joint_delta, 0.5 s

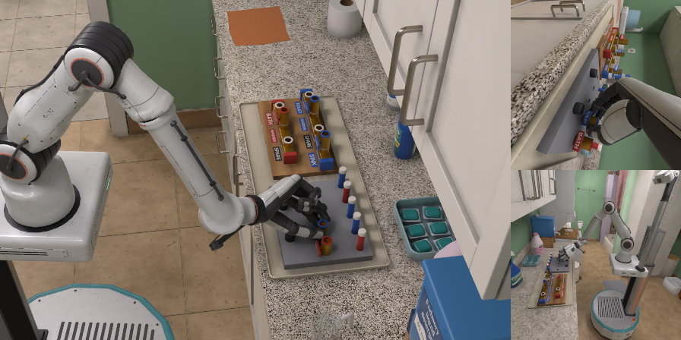R joints 15 31 122 -51 -58 -26, 693 2 56, 83 -8 -56, 9 100 0, 21, tips 21 44 177, 33 86 178, 9 87 179, -14 57 94, -30 55 85. Torso joints 580. Camera 586 -1113 1352, -2 71 -71, 100 3 0

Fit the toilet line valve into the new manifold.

R498474506482511522482t503525492i498490496m499488494r500500492l501501493
